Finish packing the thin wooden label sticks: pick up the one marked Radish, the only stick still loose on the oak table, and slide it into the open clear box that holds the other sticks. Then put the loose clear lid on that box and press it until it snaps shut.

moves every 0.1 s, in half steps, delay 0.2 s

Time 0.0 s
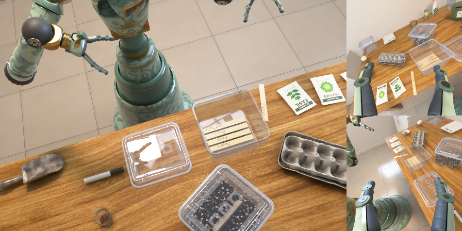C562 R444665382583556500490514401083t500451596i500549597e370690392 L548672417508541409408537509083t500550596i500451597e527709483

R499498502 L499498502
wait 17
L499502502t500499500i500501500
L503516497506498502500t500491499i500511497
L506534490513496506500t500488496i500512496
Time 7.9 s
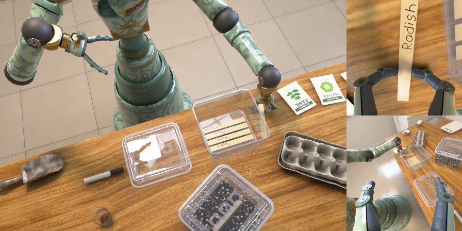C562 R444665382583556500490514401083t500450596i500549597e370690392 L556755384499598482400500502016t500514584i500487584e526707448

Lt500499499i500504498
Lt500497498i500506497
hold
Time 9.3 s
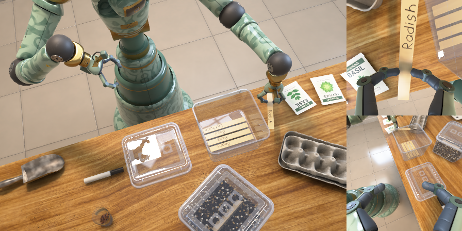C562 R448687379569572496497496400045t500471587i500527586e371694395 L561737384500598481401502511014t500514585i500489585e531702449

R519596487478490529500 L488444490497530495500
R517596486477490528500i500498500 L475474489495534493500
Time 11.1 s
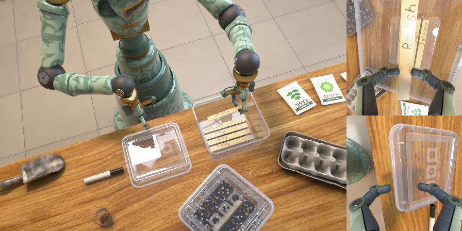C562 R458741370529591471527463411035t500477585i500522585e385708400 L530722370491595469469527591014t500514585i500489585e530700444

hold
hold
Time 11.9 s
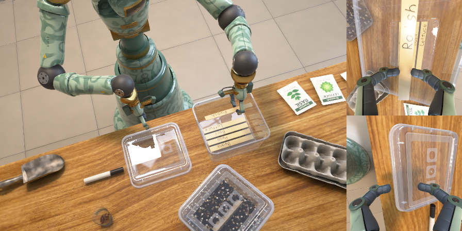C562 R458741370529591471527463411035t500477585i500522585e385708400 L529722369491595469472528592014t500514585i500489585e530701443

L500530497506500502500
L501548496509500502500
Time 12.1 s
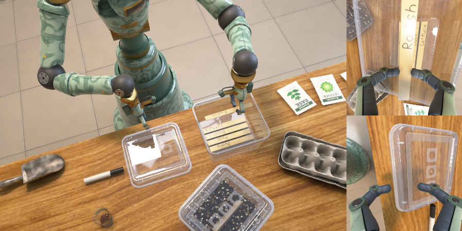C562 R458741370529591471527463411035t500477585i500522585e385708400 L529722369491595469472528592014t500514585i500489585e530701443

L501562493512500502500
L502568491512500502500
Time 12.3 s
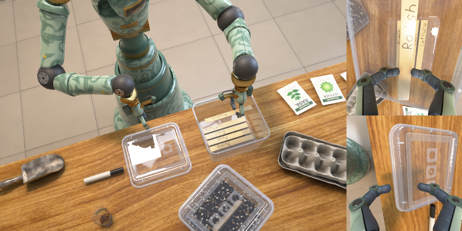C562 R458741370529591471527463411035t500477585i500522585e385708400 L529726369490595472472525593014t500514585i500489585e529701443

L502570491512500505500
L502570491512500505500
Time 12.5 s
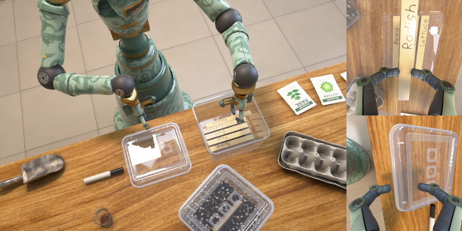C562 R458741370529591471527463411035t500477585i500522585e385708400 L530734368489597476472520594014t500514585i500489585e528702441

L501566493510500503500
L501552496507500501500
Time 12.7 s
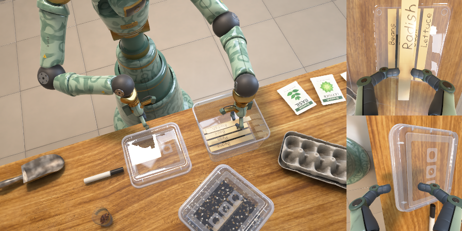C562 R458741370529591471527463411035t500477585i500522585e385708400 L530742367488597480471515595014t500514585i500489585e525703439

L501534498504500501500
L500518500
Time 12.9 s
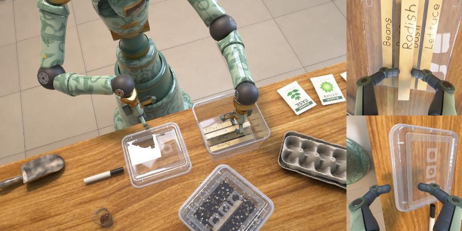C562 R458741370529591471527463411035t500477585i500522585e385708400 L530749366487598484471512595014t500514585i500489585e523703435

L499510502
hold
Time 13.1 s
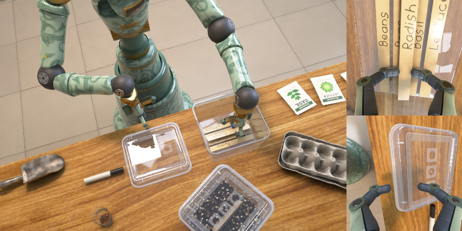C562 R458741370529591471527463411035t500477585i500522585e385708400 L531752366486598485471510595014t500514585i500489585e521702433

hold
hold
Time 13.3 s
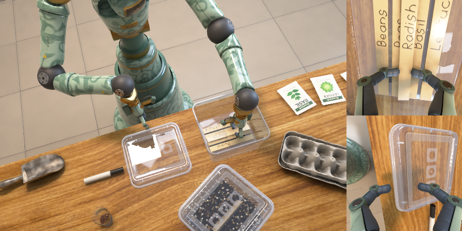C562 R458741370529591471527463411035t500477585i500522585e385708400 L531753365486598485471510595014t500514585i500489585e521703433

Lt500499499i500502499
L497494503t500499500i500501500
L497490503t500502500i500498500
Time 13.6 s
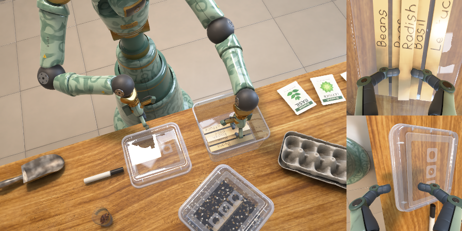C562 R458741370529591471527463411035t500477585i500522585e385708400 L531753365486598485471510595014t500514585i500489585e521703433

L499478504498500499500t500505500i500495500
L498444509494500498500t500509501i500490500
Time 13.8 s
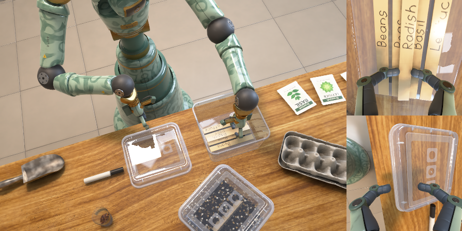C562 R458741370529591471527463411035t500477585i500522585e385708400 L530753365486598485471510595014t500514585i500489585e521703433

L496410515487500497500t500506501i500491500
L494392516484500494500t500503500
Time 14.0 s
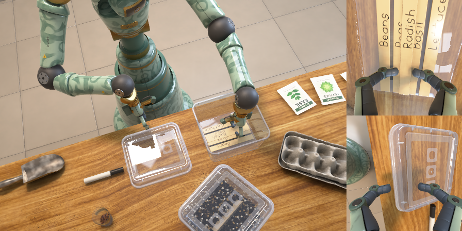C562 R458741370529591471527463411035t500477585i500522585e385708400 L530750366487598484471511595020t500517585i500486585e521703434

L494390513484500494500
L493396502490502494500t500500499
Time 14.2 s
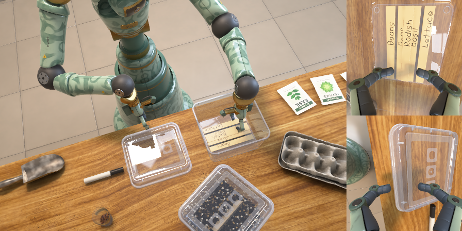C562 R458740370529591471527463411035t500477585i500522585e385708400 L530739367488597479471517594030t500522585i500481585e525703438

L493404486497508495500
R497498500 L494418469509514492500
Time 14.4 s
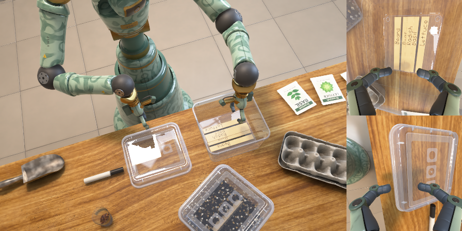C562 R458741370529591471527463411035t500477585i500522585e385708400 L530727368490596474472523593032t500522585i500479585e528702441

L496432455522520490500
L497438445529522488500
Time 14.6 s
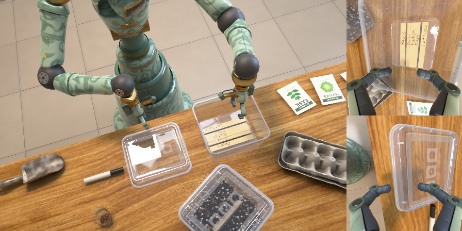C562 R458741370529591471527463411035t500477585i500522585e385708400 L529718366492596474476523594032t500522584i500479585e529698438

L497440445529522488500
L496450455522518490500
